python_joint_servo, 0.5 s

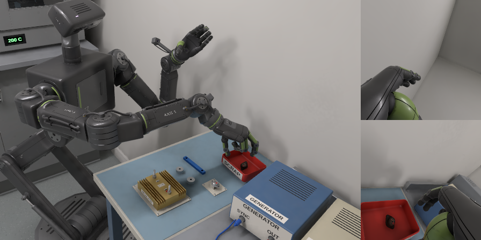R joints 96 11 -91 69 54 -57 57, 673 34 93, 27 8 -96, 94 22 28, 66, tips 15 6 125, 24 89 126, 6 85 125, -10 40 66, -22 39 60. L joints 36 15 1 138 32 -37 70, 418 146 392, 44 -83 33, -49 -53 -69, 96, tips 15 12 123, 21 -106 124, 4 -106 125, -13 -107 122, -28 -104 102. Torso joints 294. Base. Camera 861 -874 756, -35 78 -52, 90 44 5
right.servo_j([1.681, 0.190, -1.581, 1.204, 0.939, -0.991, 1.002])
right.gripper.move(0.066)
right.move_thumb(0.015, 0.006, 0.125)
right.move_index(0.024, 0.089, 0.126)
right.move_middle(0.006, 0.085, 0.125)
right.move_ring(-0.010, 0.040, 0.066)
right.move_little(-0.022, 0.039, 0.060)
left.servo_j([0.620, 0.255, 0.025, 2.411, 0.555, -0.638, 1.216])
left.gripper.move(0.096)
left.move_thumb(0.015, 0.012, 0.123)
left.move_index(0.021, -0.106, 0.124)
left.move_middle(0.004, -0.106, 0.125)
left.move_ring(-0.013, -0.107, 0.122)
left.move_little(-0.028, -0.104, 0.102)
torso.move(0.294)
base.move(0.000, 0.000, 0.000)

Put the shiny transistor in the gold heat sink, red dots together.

right.servo_j([1.630, 0.405, -1.494, 1.148, 1.633, -0.938, -0.153])
right.gripper.move(0.033)
right.move_thumb(0.015, 0.021, 0.124)
right.move_index(0.023, 0.073, 0.125)
right.move_middle(0.006, 0.071, 0.125)
right.move_little(-0.021, 0.039, 0.060)
left.servo_j([0.614, 0.256, 0.026, 2.410, 0.557, -0.632, 1.214])
torso.move(0.295)
